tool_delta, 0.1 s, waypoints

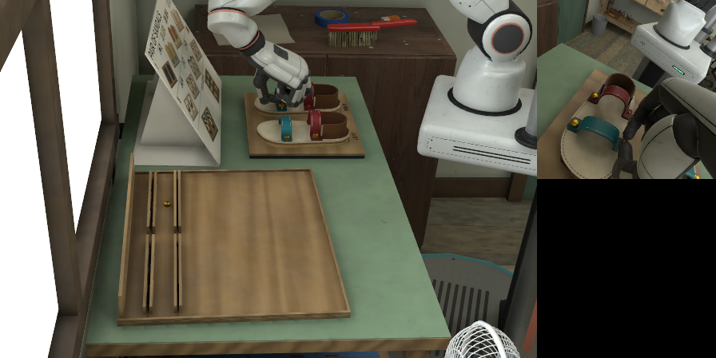R 70 882 1705, -1 98 18, 100 1 2, 0, tips 25 52 155, 26 79 157, 9 63 92, -14 61 82, -31 59 74. Base. Camera 923, 2 54 84, 100 -4 0

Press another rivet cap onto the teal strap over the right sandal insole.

R500500503500501500500t501505498i500497499m500500500r500500500l501500500 B500500500
